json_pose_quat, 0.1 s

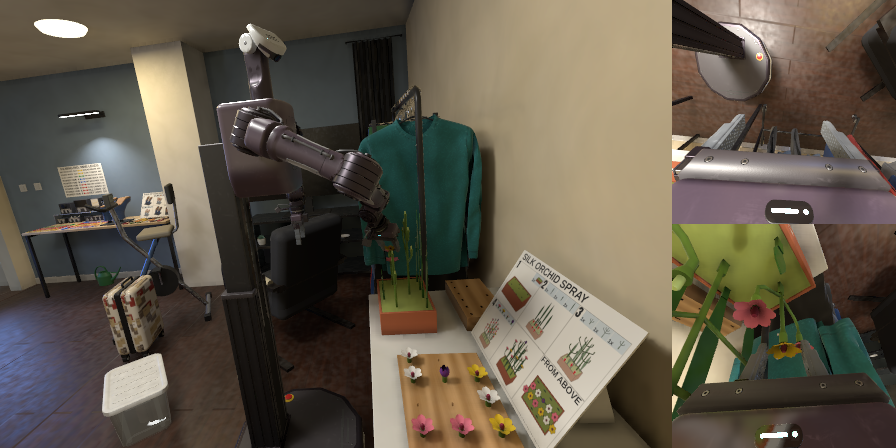R 423 89 222, 31 50 -81, -85 53 0, 47. L 45 364 209, 0 0 -100, 0 100 0, 110. Base. Camera 310 -1070 614, -7 97 -24, 99 4 -10
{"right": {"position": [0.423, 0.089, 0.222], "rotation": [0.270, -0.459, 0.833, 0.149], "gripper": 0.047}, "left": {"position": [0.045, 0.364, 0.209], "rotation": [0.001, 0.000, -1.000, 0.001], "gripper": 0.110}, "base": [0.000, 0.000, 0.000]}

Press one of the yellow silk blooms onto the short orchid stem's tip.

{"right": {"position": [0.422, 0.086, 0.214], "rotation": [0.263, -0.461, 0.835, 0.145], "gripper": 0.037}, "left": {"position": [0.046, 0.365, 0.210]}}
